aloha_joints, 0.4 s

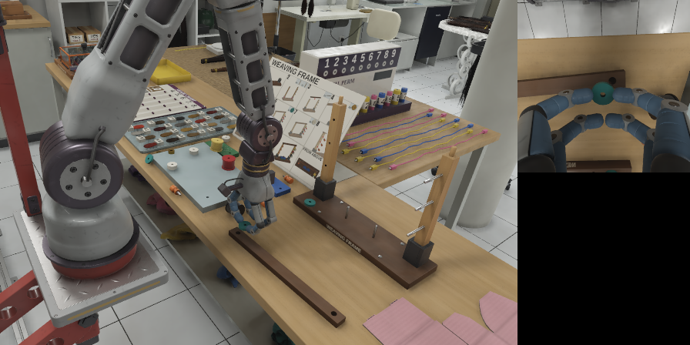R joints 9 24 141 -1 15 -99, 609 -57 37, 0 0 -100, 0 100 0, 23, tips 18 -20 130, 18 19 130, -18 9 128, -18 -8 128. Torso joints 440. Base. Camera 119 -678 648, 54 67 -51, 81 -59 8
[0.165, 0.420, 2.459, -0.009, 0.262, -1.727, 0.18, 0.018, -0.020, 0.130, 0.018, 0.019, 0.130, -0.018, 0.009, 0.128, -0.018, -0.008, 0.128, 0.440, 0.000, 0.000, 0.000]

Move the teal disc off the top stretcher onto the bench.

[0.159, 0.539, 2.256, -0.006, 0.347, -1.725, 0.07, 0.018, -0.016, 0.129, 0.018, 0.014, 0.128, -0.018, 0.009, 0.128, -0.018, -0.008, 0.128, 0.440, 0.000, 0.000, 0.000]
